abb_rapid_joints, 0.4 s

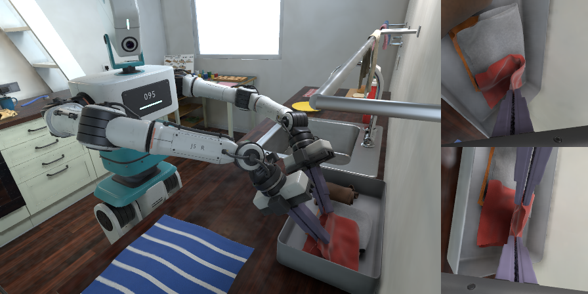R joints 100 14 -120 58 91 -35 -44, 754 -91 989, 63 19 -75, 76 3 64, 3. L joints 79 16 -78 54 -94 40 -68, 741 -4 1003, 55 -55 -63, 76 3 65, 3. Torso joints 397. Base. Camera 823 -566 1444, -52 73 -44, 83 55 -6
T_ROB_R: MoveAbsJ [100.4,14.5,-120.4,58.3,91.0,-35.4,-43.8], vmax, fine, tool0;
T_ROB_R: g_MoveTo 2.6;
T_ROB_L: MoveAbsJ [78.9,15.6,-78.5,54.1,-94.0,39.9,-68.2], vmax, fine, tool0;
T_ROB_L: g_MoveTo 2.6;
Set_torso [396.6];
Set_base [0.0,0.0,0.0];

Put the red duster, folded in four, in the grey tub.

T_ROB_R: MoveAbsJ [99.6,14.4,-119.7,59.4,92.3,-37.9,-44.1], vmax, fine, tool0;
T_ROB_R: g_MoveTo 0.0;
T_ROB_L: MoveAbsJ [78.0,17.4,-78.8,56.5,-93.0,42.2,-66.5], vmax, fine, tool0;
T_ROB_L: g_MoveTo 0.0;
Set_base [-0.1,-0.1,0.0];
